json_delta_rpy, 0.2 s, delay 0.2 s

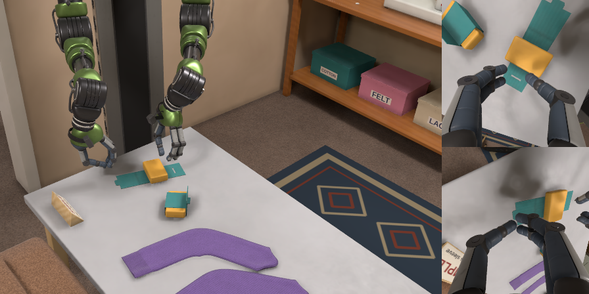R 571 -206 69, -2 38 -93, -5 92 38, 0, tips 0 -6 141, 12 9 144, -12 9 144. L 572 -25 70, 29 -15 -95, -88 -44 -19, 31, tips 0 26 145, 12 -22 147, -12 -24 146. Base. Camera 1815 -321 981, -77 29 -57, 33 94 4

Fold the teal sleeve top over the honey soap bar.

{"right": {"position": {"x": 2.8, "y": 6.1, "z": -4.9}, "rotation": {"roll": -0.4, "pitch": -0.1, "yaw": 0.5}, "grip": 0.10}, "left": {"position": {"x": 0.0, "y": 7.4, "z": -1.3}, "rotation": {"roll": 1.9, "pitch": -2.1, "yaw": -14.0}, "grip": 0.14, "thumb": {"thumb_x": 0.0, "thumb_y": -2.4, "thumb_z": 0.0}, "index": {"index_x": 0.0, "index_y": 1.4, "index_z": 0.4}, "middle": {"middle_x": 0.0, "middle_y": 2.9, "middle_z": 0.0}}}
